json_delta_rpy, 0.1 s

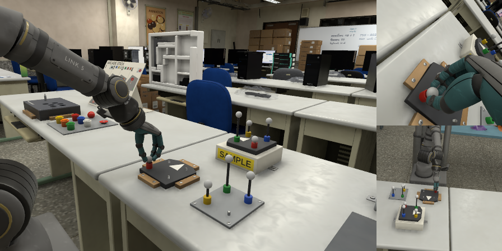R 409 105 49, -1 1 -100, 100 -4 -1, 11, tips 12 27 104, 18 52 105, 4 50 105. Base. Camera 34 -434 326, 67 69 -28, 72 -69 2

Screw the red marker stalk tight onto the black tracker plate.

{"arm": {"position": {"x": 0.5, "y": -0.5, "z": 0.1}, "rotation": {"roll": 0.1, "pitch": 0.0, "yaw": -10.8}, "grip": 0.00}}
